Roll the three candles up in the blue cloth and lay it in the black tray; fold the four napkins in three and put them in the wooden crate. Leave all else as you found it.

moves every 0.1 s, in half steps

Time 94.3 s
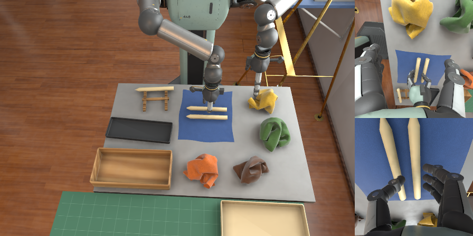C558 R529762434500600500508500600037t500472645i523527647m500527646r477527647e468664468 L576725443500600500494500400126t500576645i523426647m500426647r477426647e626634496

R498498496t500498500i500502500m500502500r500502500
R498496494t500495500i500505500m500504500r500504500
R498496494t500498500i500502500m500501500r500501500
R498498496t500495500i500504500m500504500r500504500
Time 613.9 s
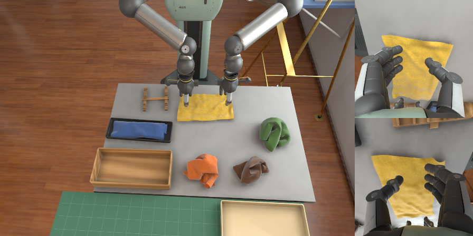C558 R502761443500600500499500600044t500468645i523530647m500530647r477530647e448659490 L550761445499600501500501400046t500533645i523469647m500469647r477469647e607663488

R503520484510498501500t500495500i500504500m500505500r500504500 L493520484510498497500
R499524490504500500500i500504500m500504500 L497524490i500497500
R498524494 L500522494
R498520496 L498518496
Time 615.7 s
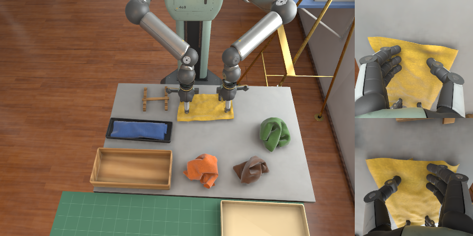C558 R502769441500600503499497600053t500464645i523534647m500534647r477534647e453665488 L549769443500600504501504400052t500536645i523466647m500466647r477466647e601669484

R498504502 L498506502
hold
L500504502
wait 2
Rt500504500i500497500m500496500r500496500 L500504500t500497500i500503500m500504500r500504500
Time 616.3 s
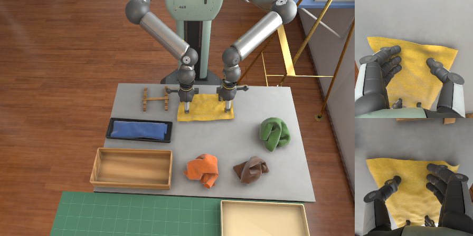C558 R502769441500600503499497600052t500464645i523534647m500534647r477534647e453666488 L549769442500600503501503400052t500536645i523466647m500466647r477466647e602669484

R500504498t500505500i500495500m500495500r500495500 L500504498504500500500t500495500i500505500m500505500r500505500
R500504496504500500500m500495500r500495500 L500504496m500505500r500505500
R498504496t500505500i500495500m500495500r500494500 L500504496504500500500t500496501i500505500m500505500r500506500
R500504498504498500500t500505500i500495500m500495500r500494500 L500504498t500496501i500505500m500505500r500506500
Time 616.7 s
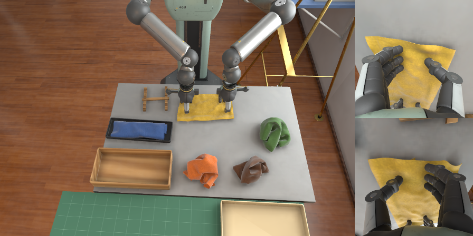C558 R502769439500600504500496600043t500468645i523529647m500529647r477528647e454666488 L549769441500600504501504400042t500531644i523471647m500471647r477472647e600669484

R500504498504498502500t500505500i500495500m500495500r500494500 L500504498504500500500t500496501i500505500m500505500r500506500
R500504498504500502500t500504500i500495500m500495500r500494500 L500504496506500500500t500496500i500505500m500505500r500506500
R498504496504500500500t500504500i500495500m500495500r500494500 L500504496t500495500i500505500m500505500r500506500
R498504496504500500500t500504501i500495500m500495500r500494500 L500506498t500496500i500505500m500505500r500506500
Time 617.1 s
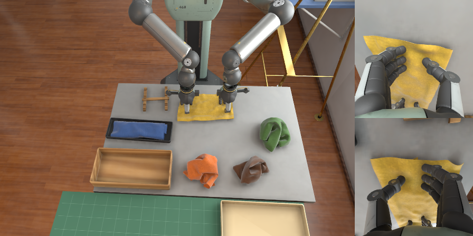C558 R502769438500600505499495600032t500473644i523523647m500523647r477521647e457667487 L549769440500600506501506400031t500526644i523477647m500477647r477479647e599669483

R498504498504500500500t500504501i500495500m500495500r500494500 L500504498504502500500t500496501i500505500m500505500r500506500
R498504498504500500500t500504501i500495500m500495500r500494500 L500504498t500496501i500505500m500505500r500506500
R498506496504500500500t500504500i500495500m500495500r500494500 L500504496504500500500t500496501i500505500m500505500r500506500
R498506498t500504500i500495500m500495500r500494500 L500504498t500496501i500505500m500505500r500506500
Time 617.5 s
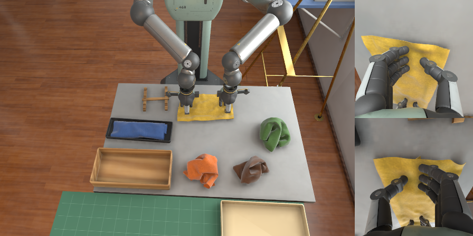C558 R502769437500600507499493600022t500478645i523518647m500518647r477515647e459668487 L549769439500600507501507400022t500521645i523482647m500482647r477485647e597669483

R498504498504500502500t500504501i500495500m500495500r500494500 L500504498504500500500t500496500i500505500m500505500r500506499
R500504498i500495500m500495500r500494500 L500504498t500496500i500505500m500505500r500506499
R500504498504500500500t500504501i500495500m500495500r500494500 L500504496504500500500t500496500i500505500m500505500r500506500
R498506498504500500500t500504501i500495500m500494500r500494500 L500504496504500500500t500496500i500505500m500505500
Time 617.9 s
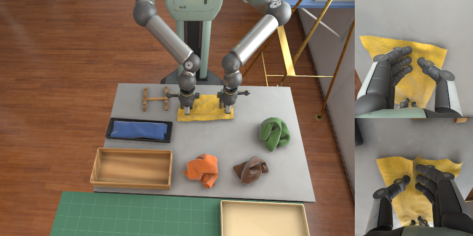C558 R502769435500600509499491600010t500484645i523512647m500512647r477508647e461668487 L549769437500600509501509400009t500516644i523488647m500488647r477492646e595670482

R498506496t500504500i500495500m500494500r500493499 L500504498t500497501i500505500m500505500r500505500
R498504500t500504500i500495500m500494500r500494499 L500504498t500497501i500505500m500506500r500506500
R498504502502500500500t500504500i500495499m500494499 L498504500502500500500t500497501i500505500m500506500
Ri500494500m500494500 Lt500497501i500506500m500506500
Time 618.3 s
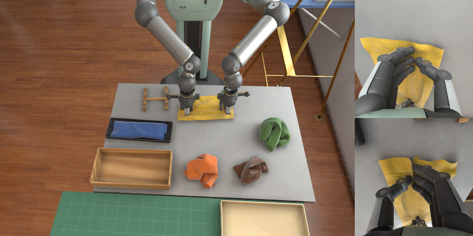C558 R502769434500600510499490600000t500489644i523507647m500506647r477502647e463669487 L549769436500599510501510401000t500511644i523493647m500495647r477498647e594670482

Rt500504501i500495500m500494499 Lt500497501i500506500m500505500
Rt500499500i500495500 Lt500496500m500505499
Rt500504498i500498499r500497499 L500506504t500495500
Rt500510496i500496498m500490496r500494498 Lt500496499i500503499m500506498r500503499
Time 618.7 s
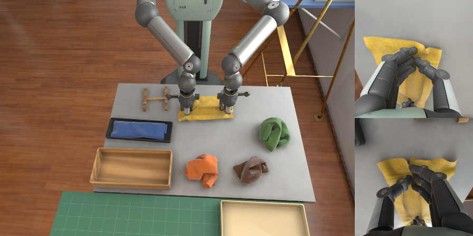C558 R502769434500600510499490600000t500489645i523502647m500506648r477501647e463669487 L549769436500599510501510401000t500509645i523498647m500496648r477499647e594670482

Rt500516493i500493496m500488494r500492496 Lt500490495i500506497m500509496r500506497
Rt500517492m500487494r500493496 Lt500485492i500509496m500513494r500508496
Lt500484492i500508496r500507496
Rr500497499
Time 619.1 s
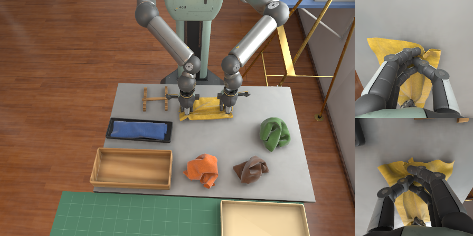C558 R502769434500599510499490599000t500491645i523496643m500507648r477494643e463669487 L549769436500599511501511401000t500506644i523506644m500495648r477505644e594670482

Lt500486493i500502499
Lr500501500
hold
Rt500514493i500501500m500487494r500500499 L500506506t500489494i500498500m500513494r500499501
R499504508t500502497i500512502m500499497r500512502 L501506508t500501498i500486503m500501497r500486503
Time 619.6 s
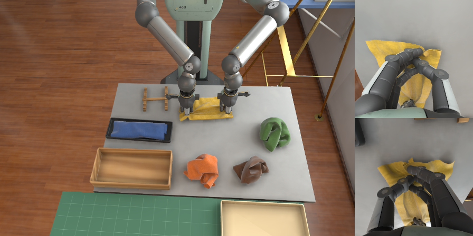C558 R502769434500599510499490599000t500491644i523497643m500507648r477494644e463669487 L549769436500599511501511401000t500505644i523507643m500494648r477507643e594670482

R499504510498500500500t500484500i500529504m500515499r500524503 L501506510t500520501i500472504m500482500r500472504
R499504510t500473501i500533503m500521499r500535503 L499506510498500498500t500527502i500463504m500477500r500462503
R499502510498500500500t500471502i500524502m500522500r500529502 L499502510t500529501i500471501m500478499
R497502510t500472501i500516500m500519499r500521500 L499502508498500500500t500528501i500481500m500475498r500481500
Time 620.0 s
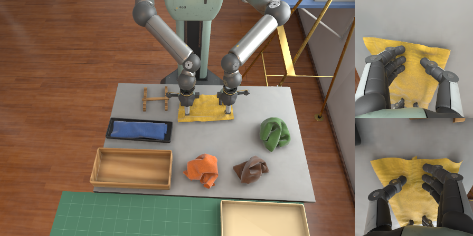C558 R502769436500600508499492600037t500472644i523528647m500527647r477528647e461668487 L549769438500600509501509400035t500526644i523471647m500473647r477471647e595670482

R497506508498500500500t500477500m500511500 L499506508498500500500t500524500m500487499
R499506508t500482500m500505500r500505500 L501506508t500519500m500494500
R499506508 L501506508500500500500t500514500m500501501
R499506508500500500500t500497501i500498500m500499500r500499500 L501506508500500500500t500511500m500500501
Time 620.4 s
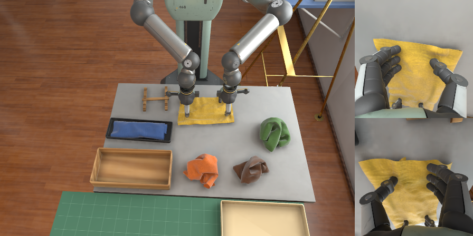C558 R502769437500600507499493600061t500456644i523534647m500534647r477535647e458668487 L549769439500600507501507400062t500544644i523466647m500464647r477466647e597670483

R497504508t500510500i500495499m500496499r500496499 L501504508500500500500t500494501i500503500m500502500r500504500
R497504510500500500500t500518499i500492499m500493499r500492499 L501502508500500500500t500483500i500507499m500505499r500507499
R499502510500500502500t500522497i500491498m500492498r500491498 L501502510500500500500t500477498i500509498m500508498r500509498
R499502512500500502500t500516498m500493499r500493499 L501504512500502500500m500507499
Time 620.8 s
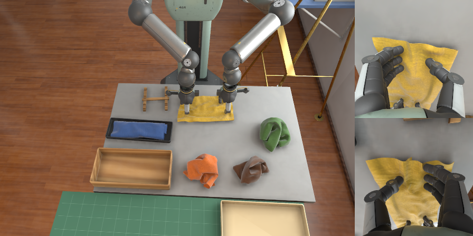C558 R502769438499600505499495600038t500472643i523526645m500527645r477527645e456667487 L549770440500600506501506400043t500530643i523473645m500470646r477473645e599669483

R499500510498500500500t500508500i500495500m500495500r500495500 L499502510i500506499m500506499r500506499
R497498510t500501501 L499500510500500500500t500496500i500504500m500504500r500504500
R497498510i500498501m500498501r500498501 L499498510498500498500t500500502i500503501r500503501
R499498508498500500500i500498501m500498501 L499498510t500502502m500501501
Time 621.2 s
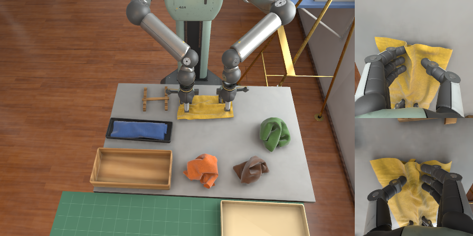C558 R501769440500600504499496600030t500476643i523522646m500523646r477523646e454666487 L549770442500600505501505400032t500524643i523477645m500474645r477477646e601669484

R501500508t500498501 L499500508498500500500t500502502m500501501
Rr500499500 L500500506
Lt500501501
hold
Lt500501500
R498500504 L500502504
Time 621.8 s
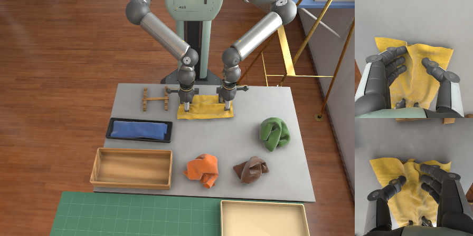C558 R502769441499600503499497600030t500475644i523521646m500522646r477523646e454666488 L549769443500600504501504400033t500526644i523478646m500475646r477478646e602669484

R499502510t500498501i500501500m500501500r500501500 L501502510i500499501r500499501
R499502516i500504500m500503500r500503500 L499502514t500502501i500497501m500499500r500497501
R499504520i500505500m500504500 L499504516i500497501r500497501
R499504520t500499501 L501504518r500497500
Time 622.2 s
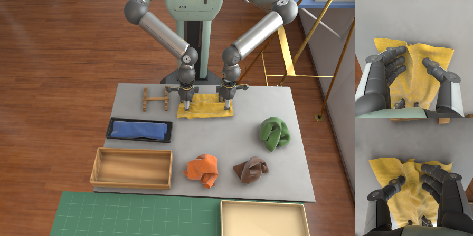C558 R502769443500600503499497600034t500473644i523524647m500524646r477525646e452665488 L549769444500600503501503400035t500527644i523476647m500474646r477476647e603669485

R499504520t500499501 L501504518r500497500
R499504520 L501504518i500499500r500497500
R499504520 L501504518r500499500
R499504522 L501504518
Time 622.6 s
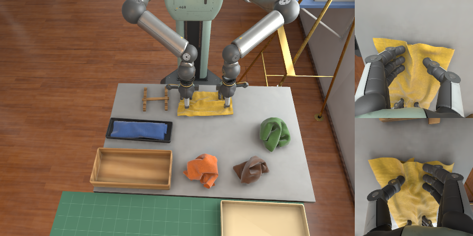C558 R502769446500600503499497600037t500472645i523526647m500526646r477525646e450665488 L549769447500600503501503400036t500528645i523475647m500474646r477473647e605669485

R499504520 L501504518
R499504520 L501504520
R499504520 L501504518
R499504522 L501504518
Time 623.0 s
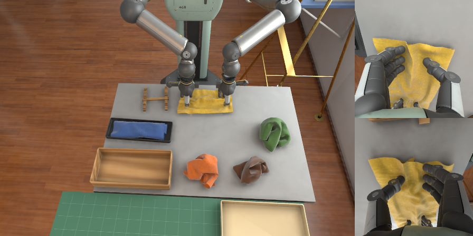C558 R502769450500600503499497600037t500472645i523526647m500526646r477525646e448664488 L550769451500600503501503400036t500528645i523474647m500474646r477473647e606669486

R499504520 L501504518
R499504520t500501500 L501504520
R499504520 L501504518
R499504520 L501504518
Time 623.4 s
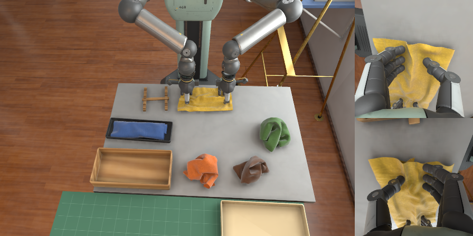C558 R502769453500600503500497600037t500472645i523526647m500526646r477525646e446664489 L550769454500600503501503400036t500528645i523474647m500474646r477473647e608669487

R499504520 L499504518t500499501
R499504522t500502500 L501504518
R499504520 L501504520
R499504520 L501504520
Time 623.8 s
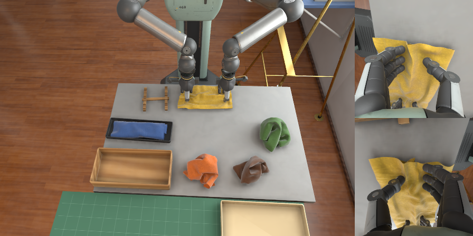C558 R503769457500600503499497600036t500472645i523526647m500526646r477525646e445664489 L550769457500600503501503400036t500528645i523474647m500474646r477473647e610669488

R499504520 L501504518
R499504520 L501504518
R499504520 L501504518t500499500
R499504520 L499504516
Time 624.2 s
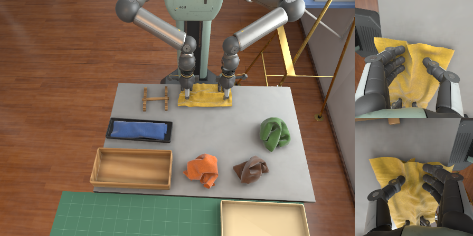C558 R503769461500600503499497600036t500473645i523526647m500526646r477525646e444664489 L550769460500600503501503400036t500528645i523474647m500474646r477473647e611669488

L501504510
Rt500500501 L500504506
hold
hold
R498504504 L500504506t500499499
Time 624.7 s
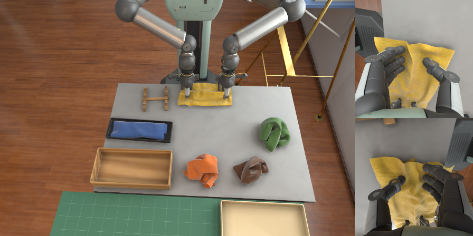C558 R503769462500600503500497600036t500473645i523526647m500526646r477525646e443664489 L550769461500600503501503400036t500528645i523474647m500474646r477473647e611669488

R499504508 L501504508
R499504512 L501504512
R499504512 L499504512
R499504512 L499504512
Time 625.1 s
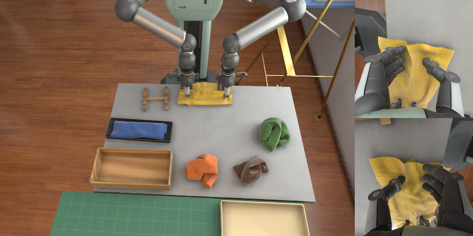C558 R503769464500600503499497600036t500472645i523526647m500526646r477525646e443663489 L550769463500600503501503400035t500527644i523474647m500474646r477474647e612669489

R499504512 L499504512t500501501
R499504514t500500499 L501504514
R499504514 L501504514r500501500
R499504512 L501504512
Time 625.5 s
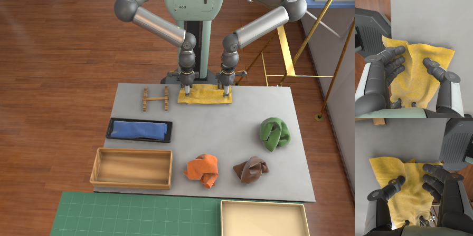C558 R503769465500600503500497600036t500472645i523526647m500526646r477525646e442663489 L550769464500600503501503400036t500528645i523474647m500474646r477474647e613669489

hold
hold
hold
hold
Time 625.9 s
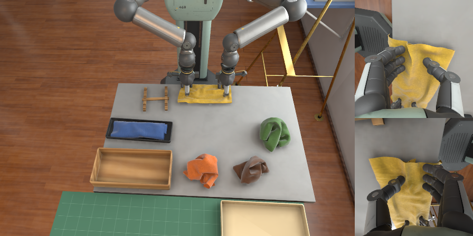C558 R503769466500600503500497600036t500472644i523526647m500526646r477525646e442664489 L550769465500600503501503400036t500528645i523474647m500474646r477474647e613669489

hold
Rt500500501
Lt500499500
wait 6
R498504500 L500504500
R498504496 L500504496
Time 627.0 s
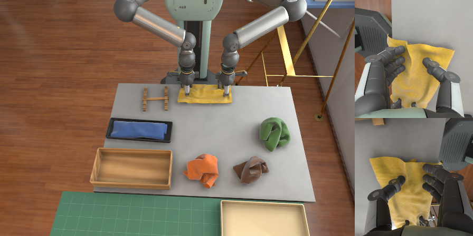C558 R503769466500600503500497600035t500473645i523526647m500526646r477525646e442663489 L550769465500600503500503400035t500527645i523474647m500474646r477474647e613669489

R500504494 L500504494
R499504492 L500504494
R497504492 L498504494
R498504494t500497501 L498504494
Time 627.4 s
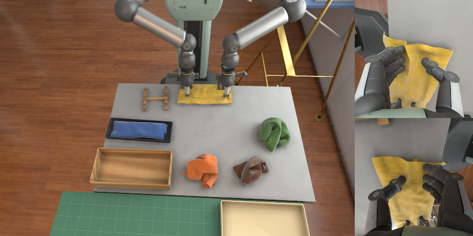C558 R503769464500600503499497600034t500474645i523526647m500526646r477525646e443664489 L550769463500600503501503400033t500525644i523474647m500474646r477474647e612670489

Lt500503501
Rt500496501 L500504500t500504501
R498504500
Rt500495501 Lt500505502
L500504500t500505502
R498504498t500495501 L500504498t500506502
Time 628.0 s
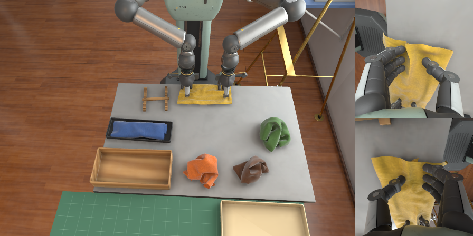C558 R503769464500600503499497600035t500473645i523526647m500526646r477525646e443664489 L550769463500600503501503400034t500526645i523474647m500474646r477474647e612670489

R500504494 L500506494
R499504492 L498504494
R498504494t500496501 L500504494t500506501
R498504494 L500506494
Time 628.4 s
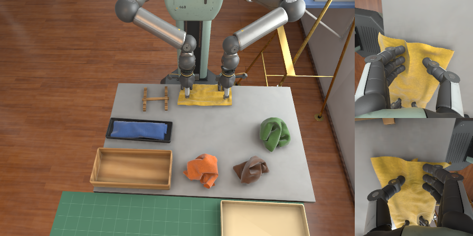C558 R503769462500600503499497600036t500472645i523526647m500526646r477525646e443664489 L550769461500600503501503400036t500528645i523474647m500474646r477474647e611670488

R498504494 L500504496
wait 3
Lt500503501
hold
hold
R498496500t500496501r500501500 L498496500i500499500r500499500
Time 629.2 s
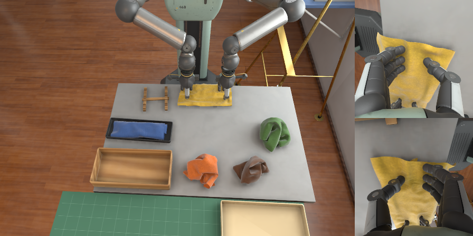C558 R503769461500600503499497600037t500472645i523526647m500526646r477525646e443664489 L550769460500600503501503400037t500529645i523474647m500474646r477474647e611670488

R498486500t500495501i500501500m500501500r500502500 L500484498t500504501m500499500r500498500e492484501
R498474498t500497500 L500472498t500502500e494472504
R498464500t500500499i500502500m500502500r500502500 L498464500t500499499i500498500m500498500r500498500
R500466500t500502499 L498468500
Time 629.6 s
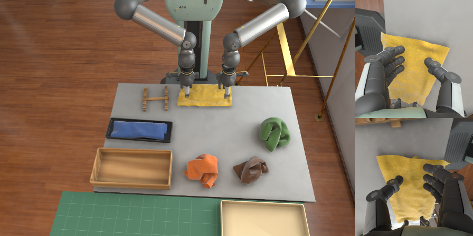C558 R503763461500600503499497600041t500469645i523527647m500527646r477528646e443661490 L550763460500600504500504400041t500531645i523473647m500473646r477472647e611665489

R500476500i500501500 L498474500e492480503
R500486500 L500486500
hold
hold
R498500502
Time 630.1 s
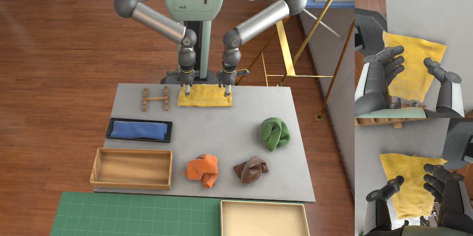C558 R503761460500600504499496600041t500470645i523528647m500528646r477528646e443659491 L550761459500600504500504400040t500530645i523472647m500472646r477472647e610662490

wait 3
R498500500
hold
R498500502
L498498502
hold
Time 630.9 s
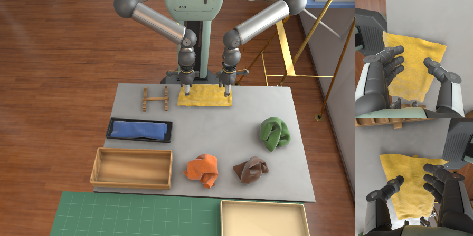C558 R503761460500600504499496600041t500470645i523528647m500528646r477528646e443659491 L550761459500600504500504400040t500530645i523472647m500472646r477472647e610662490

B496500500
B483500500
B468499501
B457499501
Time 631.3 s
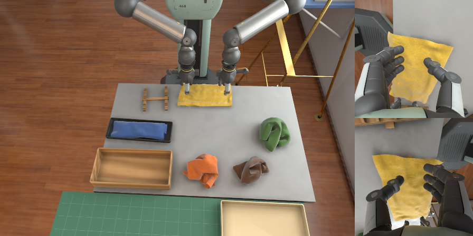C558 R503762466500600504499496600041t500470645i523528647m500528646r477528646e443659497 L551762465500600505501505400040t500530645i523472647m500472646r477472647e611662497

B455499501
B463499501
B479500501
hold
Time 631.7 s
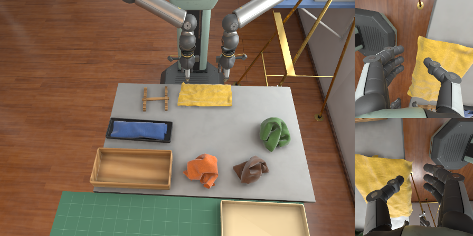C558 R504760484500600503499497600041t500470645i523528647m500528646r477528646e444660513 L552760484500600503501503400040t500530645i523472647m500472646r477472647e612662513

hold
hold
hold
hold
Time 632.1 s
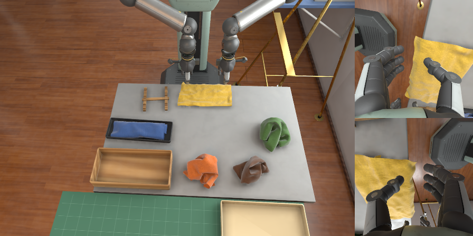C558 R504762482500600504499496600041t500470645i523528647m500528646r477528646e444660512 L552762481500600504501504400040t500530645i523472647m500472646r477472647e612662512

hold
hold
hold
hold
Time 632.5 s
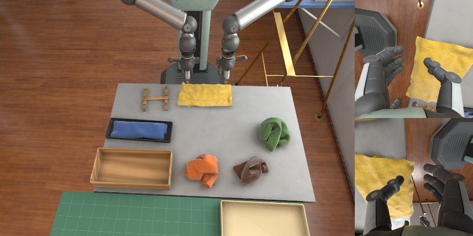C558 R504761482500600504499496600041t500470645i523528647m500528646r477528646e444659512 L552761482500600504501504400040t500530645i523472647m500472646r477472647e612662512

hold
R498498506496500500500 L500498506496500500500
R496500506490502499500t500499500i500501500r500501500 L502500506490502501500m500499500
R497502510484502497500 L504502508484502503500
